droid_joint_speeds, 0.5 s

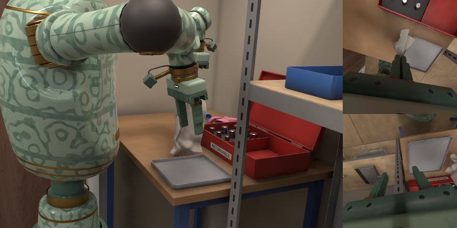R joints 110 50 -103 138 -123 90 -148, 355 -157 196, 18 10 -98, -50 87 0, 60. L joints 94 40 -78 125 -128 127 71, 360 148 232, -3 3 -100, 52 -85 -4, 3. Torso joints 371. Base. Camera 316 -1037 449, -1 97 -25, 100 2 5

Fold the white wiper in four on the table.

[0.00, 0.00, 0.00, 0.00, 0.00, 0.00, 0.00, 0.46, -0.12, 0.20, -0.16, 0.16, -0.12, -0.08, -0.05, 1.00, 0.000, 0.000, 0.000, 0.000]
